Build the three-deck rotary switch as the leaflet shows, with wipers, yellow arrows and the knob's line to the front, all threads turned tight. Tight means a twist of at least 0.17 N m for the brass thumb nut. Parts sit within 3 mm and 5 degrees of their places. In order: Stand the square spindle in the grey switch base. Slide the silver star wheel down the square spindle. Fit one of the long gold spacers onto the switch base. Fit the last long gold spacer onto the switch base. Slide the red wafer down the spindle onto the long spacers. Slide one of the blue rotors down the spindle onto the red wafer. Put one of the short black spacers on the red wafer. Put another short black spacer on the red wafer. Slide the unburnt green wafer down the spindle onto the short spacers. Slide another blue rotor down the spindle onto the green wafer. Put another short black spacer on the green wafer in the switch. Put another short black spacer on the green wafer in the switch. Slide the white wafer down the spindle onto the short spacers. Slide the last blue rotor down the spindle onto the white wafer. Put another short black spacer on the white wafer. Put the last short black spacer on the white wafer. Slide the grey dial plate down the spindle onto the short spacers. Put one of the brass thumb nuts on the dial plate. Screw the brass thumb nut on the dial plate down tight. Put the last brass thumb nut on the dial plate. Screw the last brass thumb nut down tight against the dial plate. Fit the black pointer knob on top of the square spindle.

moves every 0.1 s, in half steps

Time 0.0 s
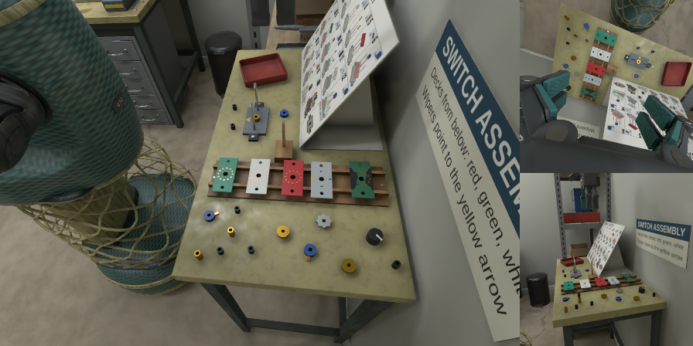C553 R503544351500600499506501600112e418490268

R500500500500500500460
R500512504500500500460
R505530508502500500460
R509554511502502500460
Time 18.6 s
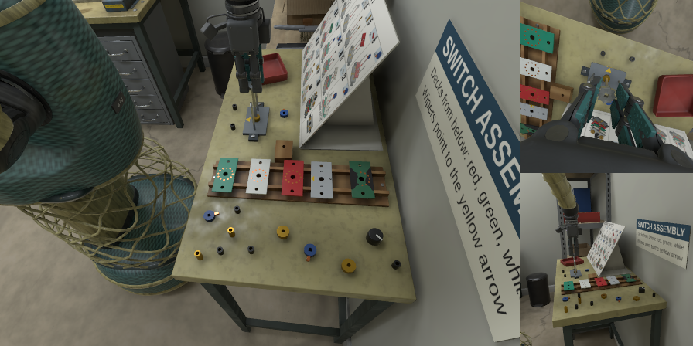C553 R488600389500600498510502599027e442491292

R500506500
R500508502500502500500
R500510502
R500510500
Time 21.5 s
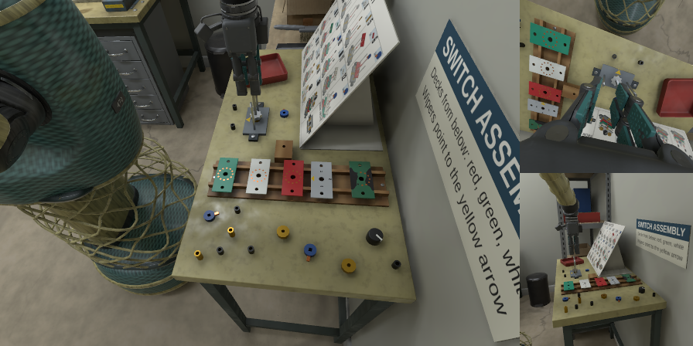C553 R487596379500600499505501600026e436492281

R492520390500480500500e457542402
R490526390498478500500e457548404
R490528390498478500500e453554407
R492528392498478500500e450556409
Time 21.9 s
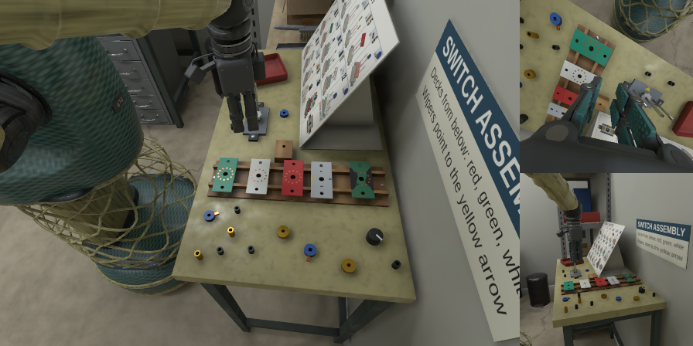C553 R485600358500600499491501600026e426503259

R490528390498476500500e446560411
R490528390498476500500e440562414
R490528390498478500500e437566420
R492528392498480500500e435570425
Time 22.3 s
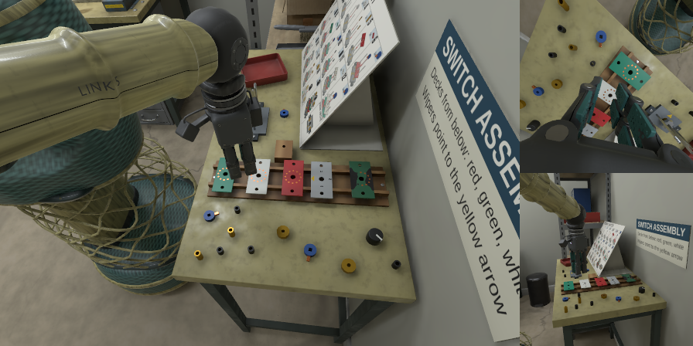C553 R483606331500600500472500596026e413517240

R492536394498480500500e438574432
R491544404498484500500e445572444
R493548434498488500500e466556462
R496544466e490532483
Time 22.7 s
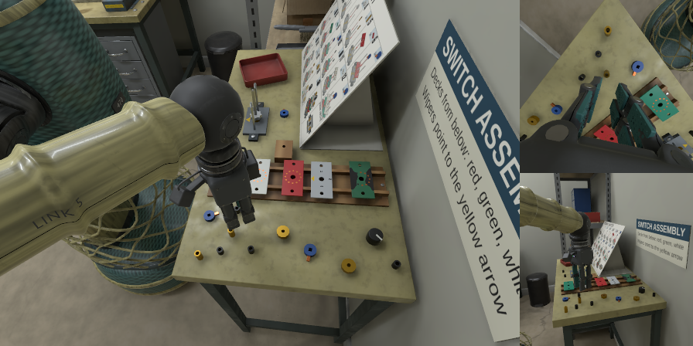C553 R481615312500600500461500592026e401533227

R499528490496498500500e502510496
hold
hold
R500500500
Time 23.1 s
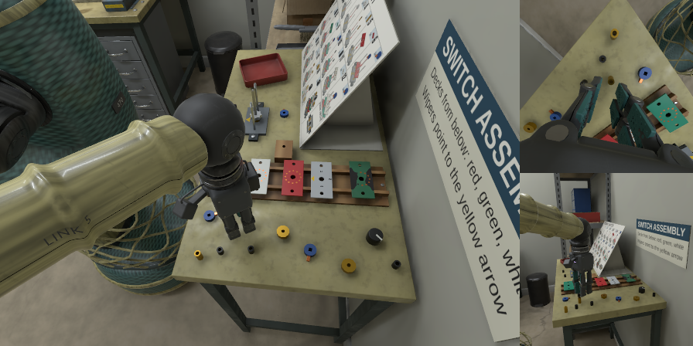C553 R481619310500600499460501592026e401534226

R500504500
R500514504
R499526508
R499532506
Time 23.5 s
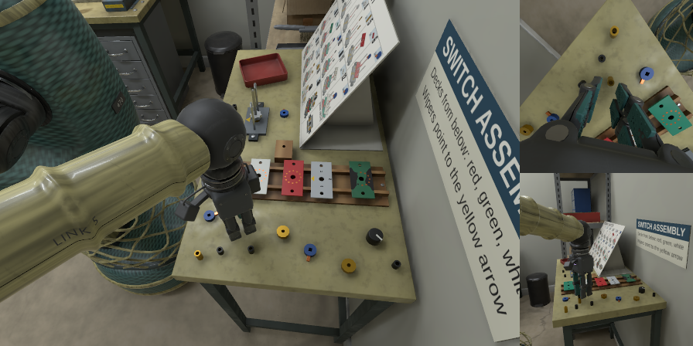C553 R481622311500600498460501591026e402534227

R498528502
R500516502
hold
hold
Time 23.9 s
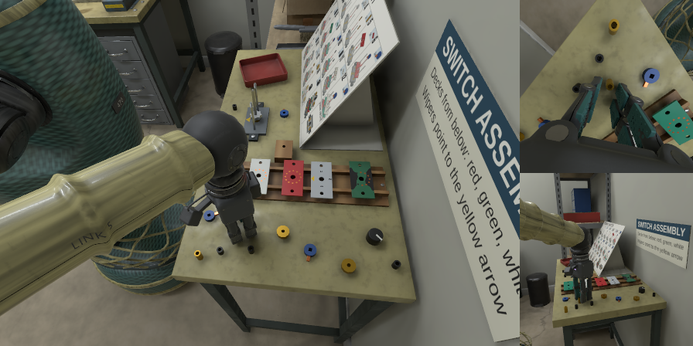C553 R481626311500600498460501592026e404534227

R500498500500500500482
hold
hold
hold
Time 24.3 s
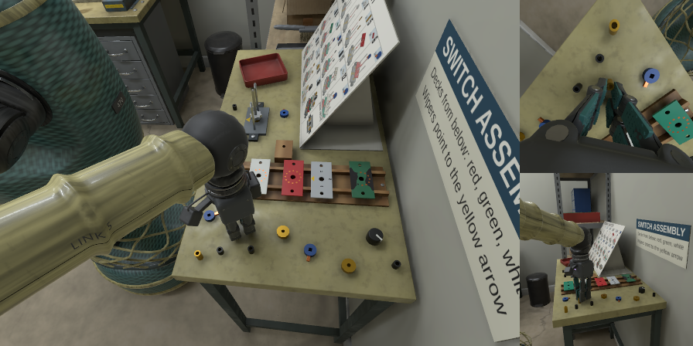C553 R481626311500600499460501592011e404534227

hold
R500500500500500500497
R500500500500500500497
R500500502500500500504
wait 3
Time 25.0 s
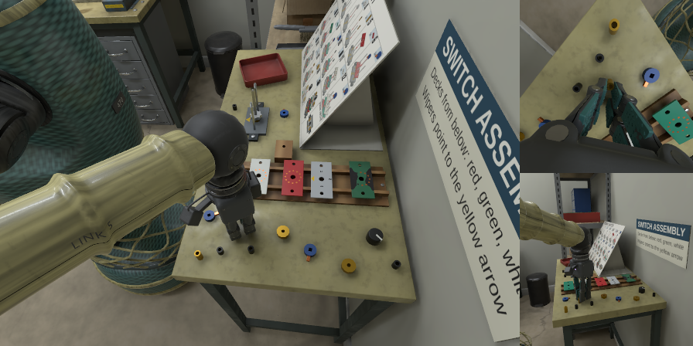C553 R481626311500600499460501592011e404534227

R498474500
R498448504500498500500e488490501
R503430528500496500500e504472514
R506428556500492500500e524448532
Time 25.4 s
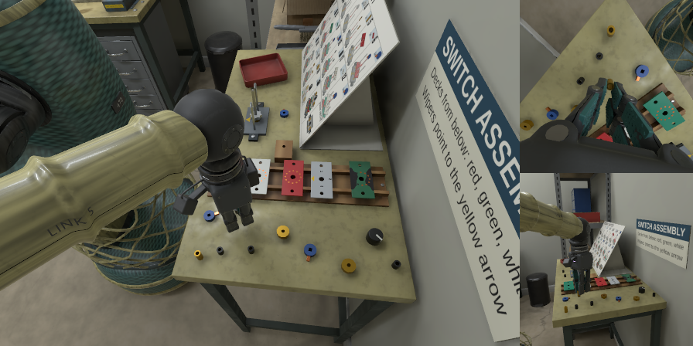C553 R481616313500600499458501591011e403531228

R511442581500490500500e548436551
R511460599500490500500e563436563
R512474605500488502500e570442569
R514476607502486502500e572448572
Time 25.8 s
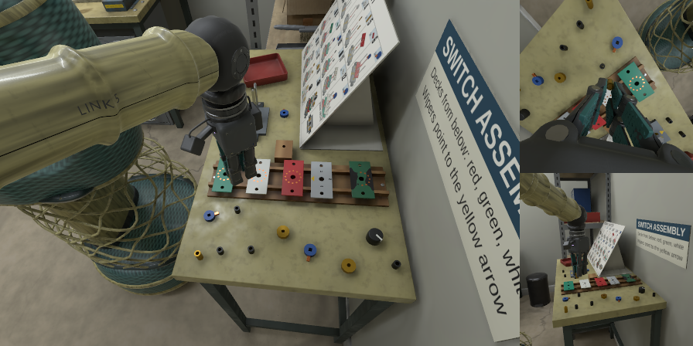C553 R483607330500600498452502588011e415517241

R514478609502486500500e568452573
R512480609502486500500e567458575
R512480607502486500500e563464578
R514478607502486500500e561466580
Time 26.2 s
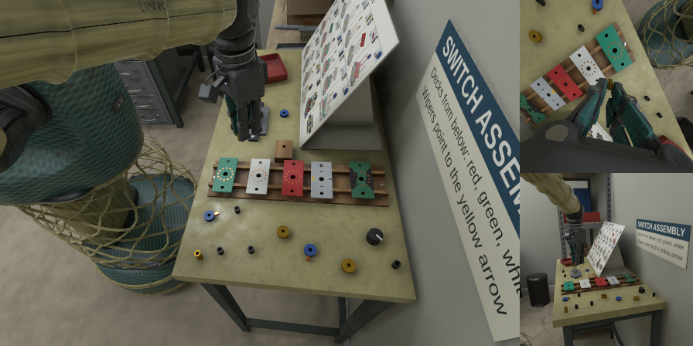C553 R487601357500600498442502581011e430507259

R512480607502486500500e559472580
R514480607502486500500e555474582
R514480607502486500500e552478585
R514482607502488500500e550482585
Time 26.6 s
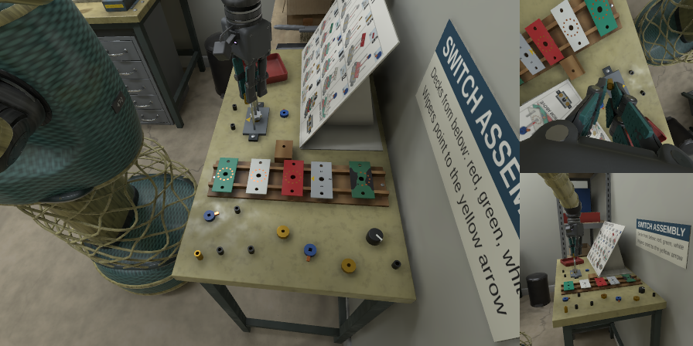C553 R489597380500600498434502575011e443500278

R514490607502490500500e550488587
R513502599502490500500e547496583
R507520568502492500500
R504534532
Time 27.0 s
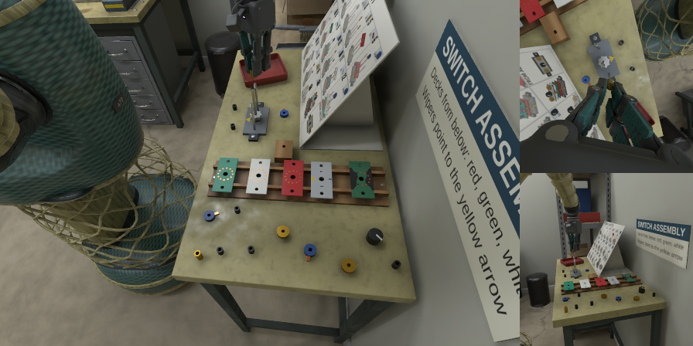C553 R492597401500600498428501570011e453499296

R503526508
hold
R500498500500500500500
R500498500
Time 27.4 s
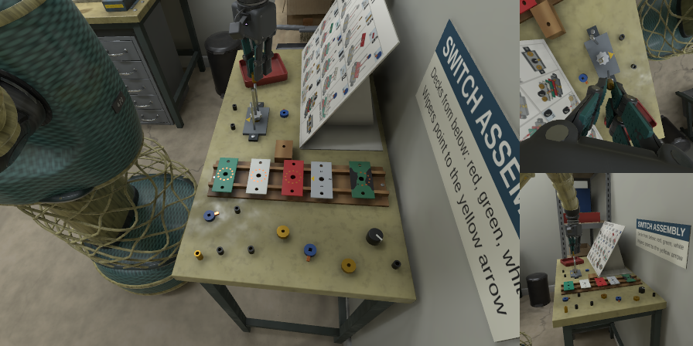C553 R492601402500600499428501570011e454500297

hold
R500504500
R500506500
R500508500
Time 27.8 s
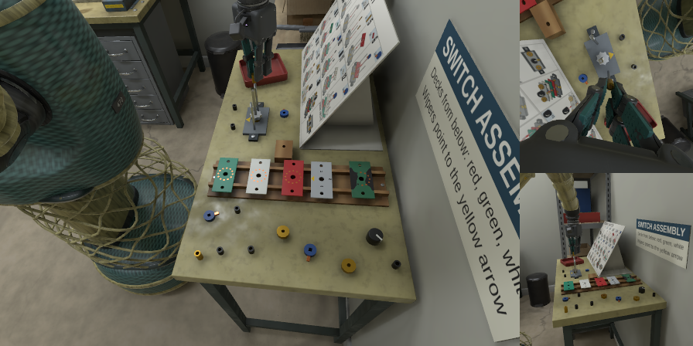C553 R492601402500600499428501569011e454500297

R500508500
R500510500
R500512500
hold
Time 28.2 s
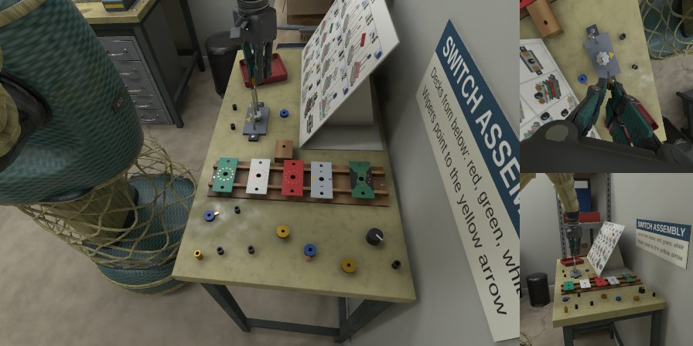C553 R492603402500600499428501570011e455500298

hold
hold
R500518500e510510501
R500538500e517518504
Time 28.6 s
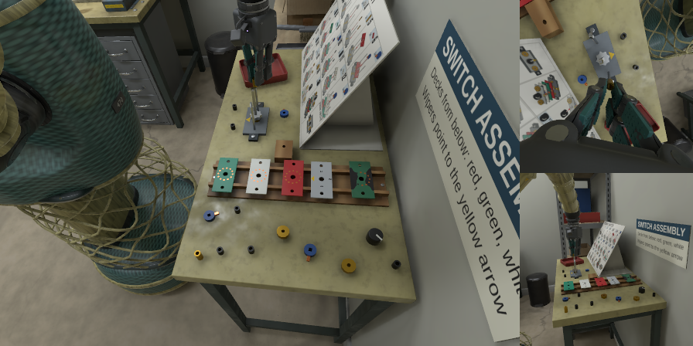C553 R492605401500600499428501570011e456501298

R500550502e519518508
R500554502e521518512
R500554500e521518512
R500556500e521520512
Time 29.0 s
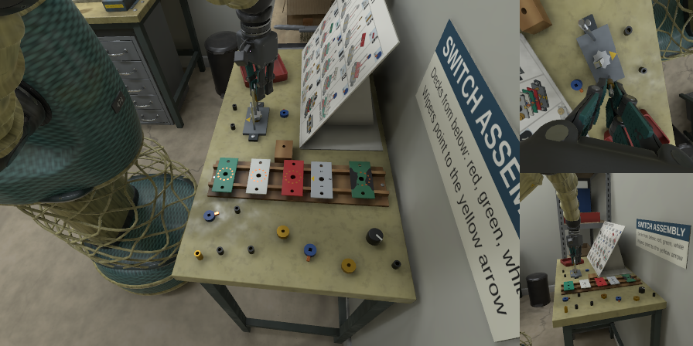C553 R492617401500600499428501569011e461505300

R500544500
R498528500500500500510
R498514500500500500507
hold
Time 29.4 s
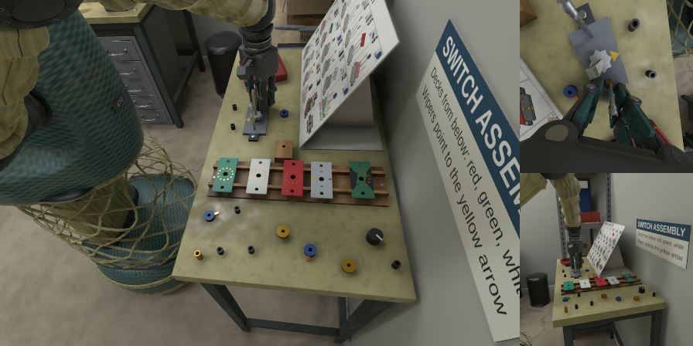C553 R492624401500600499428501569021e463508302

hold
hold
hold
R500474502
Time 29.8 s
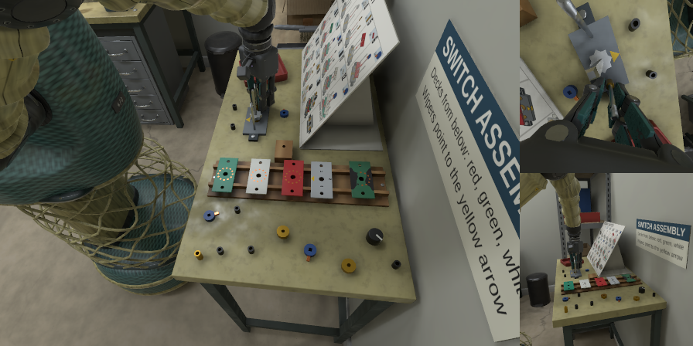C553 R492624401500600499428501569018e463508302

R500446502e480482486
R500420500e472476479
R500404496500502500508e463468476
R496398484500508500500e455464471
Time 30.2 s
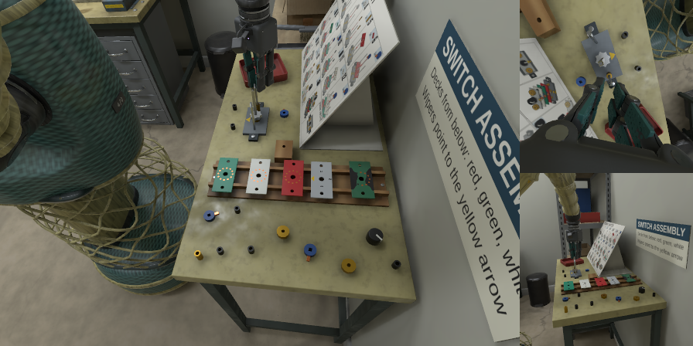C553 R492605401500600499429501570023e457502298

R491410469500516500500e447466462
R483446435500526500500e441476442
R478484408500536500500e438488426
R474506394498542500500e437494420
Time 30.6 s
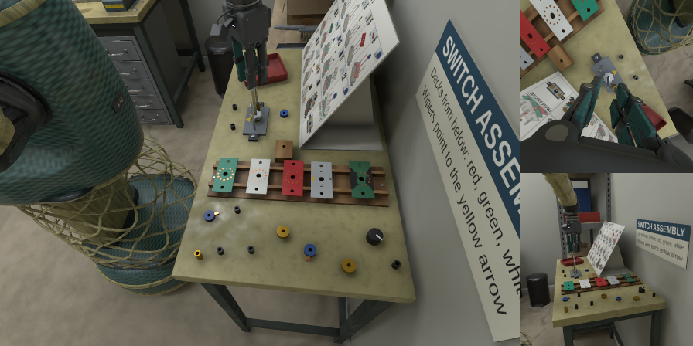C553 R488595385500600499447501585026e444496285

R474514394498546500500e435498425
R474518396498550500500e434500427
R474520396500552500500e430502429
R472520394500552500500e428506431
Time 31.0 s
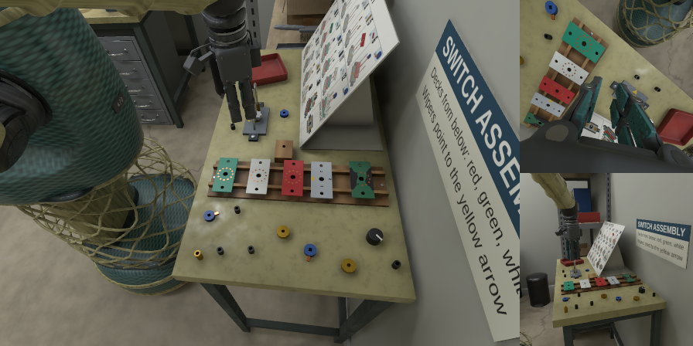C553 R483599365500600499477501597026e429497268

R472518396498554500500e426510434
R474518396498556500500e425514436
R474520396498556500500e423518436
R474518394498556500500e421522438
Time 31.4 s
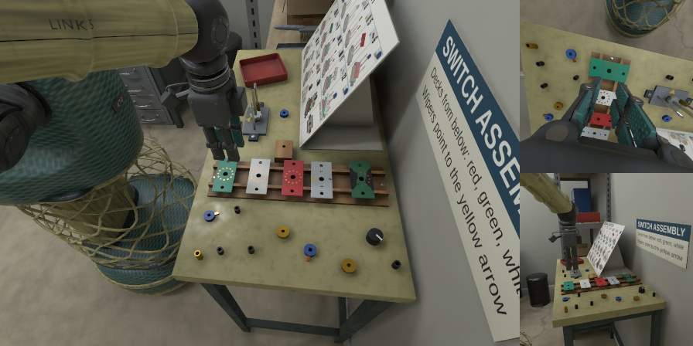C553 R476603339500600500524500597026e411500252

R472518394498556502500e417528439
R474518394498552500500e417534441
R474520394496550500500e417542441
R474518394496550500500e415548443
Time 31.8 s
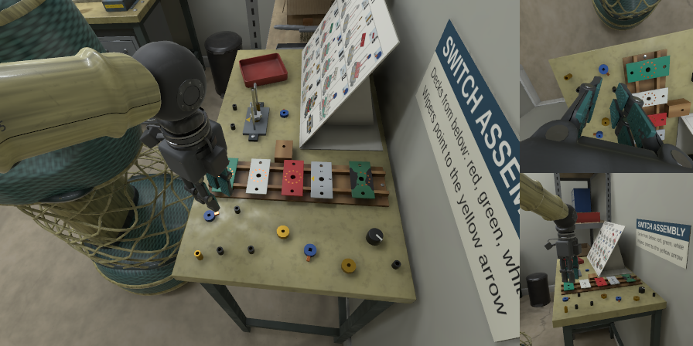C553 R471607319500600500555500583026e393509238

R475518398498546500500e416552447
R479520418498534500500e435554455
R485522437496524500500e458578450
R488522447496520500500e469612441
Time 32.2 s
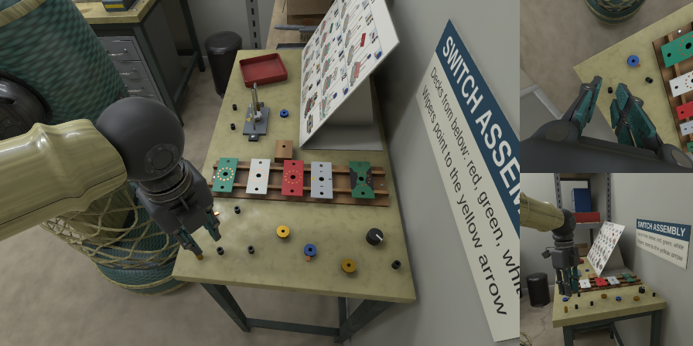C553 R466611301500600500576500565026e378525225

R489524451498518500500e474628443
R492532465498514500500e487610459
R496534480498510500500e500578478
R499524492e503546488
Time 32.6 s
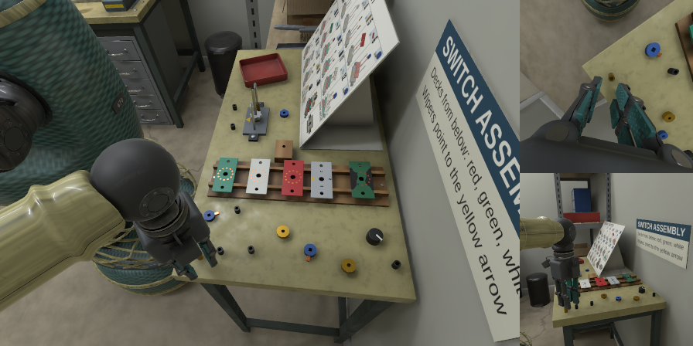C553 R465618293500600500583500556026e374549216

R500508500498502500500e505524493
Re504508498
hold
hold
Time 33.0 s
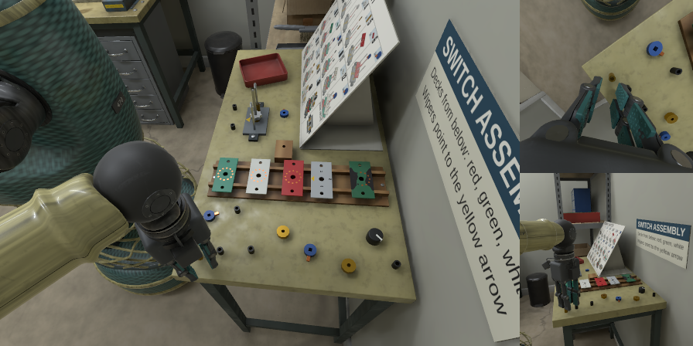C553 R465619293500600499583501556026e374552215

R499514508e508510499
R499528512e514520496
R501532510e515532494
R500528504e509536493
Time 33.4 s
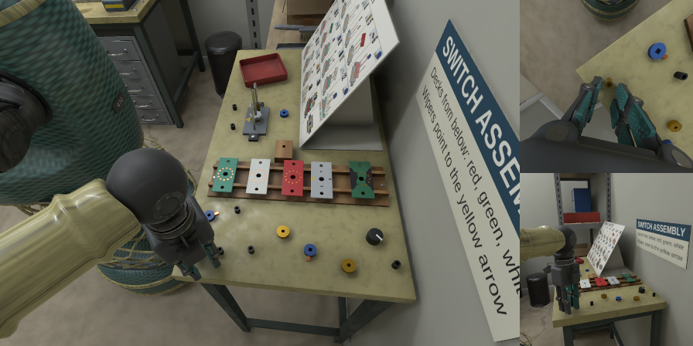C553 R465624295500600499583501556026e377556214

R500518500e502522496
Re498506498
hold
R498498502500500500482
